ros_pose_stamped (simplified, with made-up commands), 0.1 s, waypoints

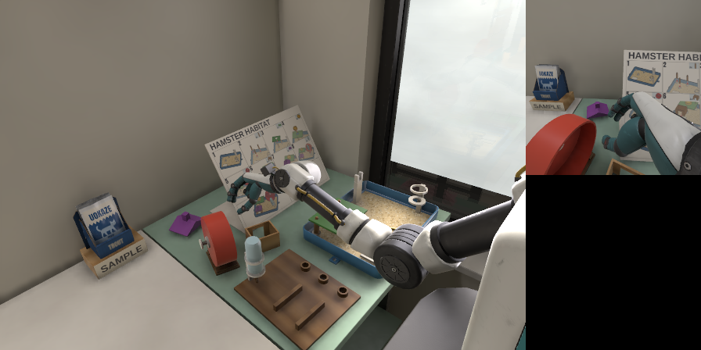R 705 -156 131, 35 55 -76, 93 -25 25, 35, tips 15 22 124, 24 72 125, 6 72 125, -10 40 66, -21 39 59. Base. Camera 44 332 689, 64 -58 -50, -70 -71 -7
pose: {position: {x: 0.7051, y: -0.1561, z: 0.1307}, orientation: {x: -0.717, y: -0.603, z: -0.333, w: 0.105}}
gripper: {position: 0.0349}
thumb: {thumb_x: 0.0151, thumb_y: 0.0219, thumb_z: 0.1241}
index: {index_x: 0.0237, index_y: 0.0716, index_z: 0.1253}
middle: {middle_x: 0.0061, middle_y: 0.0719, middle_z: 0.1250}
ring: {ring_x: -0.0098, ring_y: 0.0400, ring_z: 0.0664}
little: {little_x: -0.0212, little_y: 0.0388, little_z: 0.0594}
base: {forward: 0.0000, left: 0.0000, turn_left: 0.000}

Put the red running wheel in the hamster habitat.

pose: {position: {x: 0.7233, y: -0.1348, z: 0.1167}, orientation: {x: -0.724, y: -0.573, z: -0.368, w: 0.113}}
gripper: {position: 0.0345}
thumb: {thumb_x: 0.0153, thumb_y: 0.0222, thumb_z: 0.1242}
index: {index_x: 0.0237, index_y: 0.0722, index_z: 0.1258}
middle: {middle_x: 0.0061, middle_y: 0.0720, middle_z: 0.1255}
ring: {ring_x: -0.0098, ring_y: 0.0400, ring_z: 0.0668}
little: {little_x: -0.0209, little_y: 0.0388, little_z: 0.0594}
base: {forward: -0.0002, left: 0.0000, turn_left: 0.000}
